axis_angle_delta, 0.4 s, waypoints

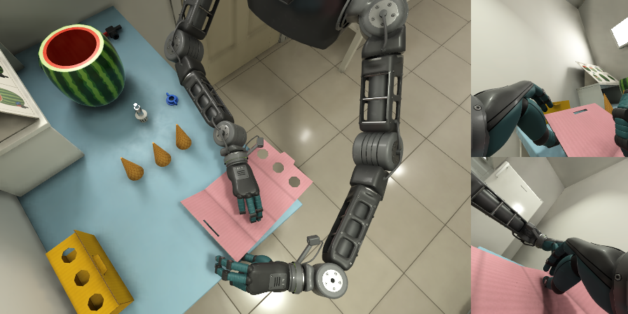R 571 276 24, 44 57 -69, 42 55 72, 9, tips 15 37 122, 24 61 125, 6 61 125, -10 40 66. L 699 299 70, 26 -82 -51, -60 27 -75, 52, tips 14 -12 125, 24 -79 125, 6 -79 125, -10 -40 66. Base. Camera 718 328 745, -31 -25 -92, -63 78 1

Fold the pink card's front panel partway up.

right position: 0.0 0.0 -0.6; rotation: -0.86 0.28 -0.42 0.5; gripper: 2.8; thumb: -0.1 -2.0 0.4; index: 0.0 0.0 0.0; middle: 0.0 0.0 0.0; ring: 0.0 0.0 0.0
left position: -2.9 0.3 2.4; rotation: -0.07 0.97 -0.23 16.7; gripper: 4.7; thumb: 0.4 -0.5 0.0; index: 0.0 0.1 0.0; middle: 0.0 0.1 0.0; ring: 0.0 0.0 0.0
